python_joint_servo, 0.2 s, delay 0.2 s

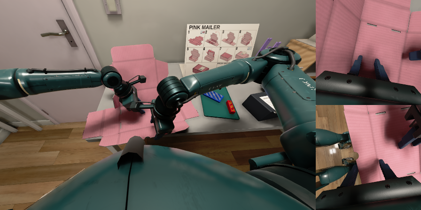R joints 89 33 -95 133 -102 76 7, 302 -40 41, 9 21 -97, 99 6 10, 61. L joints 93 29 -105 102 97 -54 -18, 438 5 18, 2 -40 -92, -100 -3 -1, 36. Torso joints 294. Base. Head -10 49. Camera 103 -14 419, 64 -12 -76, -18 -98 0
right.servo_j([1.545, 0.573, -1.650, 2.324, -1.774, 1.331, 0.130])
right.gripper.move(0.061)
left.servo_j([1.617, 0.500, -1.825, 1.778, 1.687, -0.943, -0.319])
left.gripper.move(0.036)
torso.move(0.294)
base.move(0.000, 0.000, 0.000)
head.move(-0.182, 0.863)

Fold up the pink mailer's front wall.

right.servo_j([1.604, 0.587, -1.614, 2.260, -1.683, 1.331, 0.076])
right.gripper.move(0.060)
left.servo_j([1.589, 0.490, -1.833, 1.764, 1.669, -0.939, -0.324])
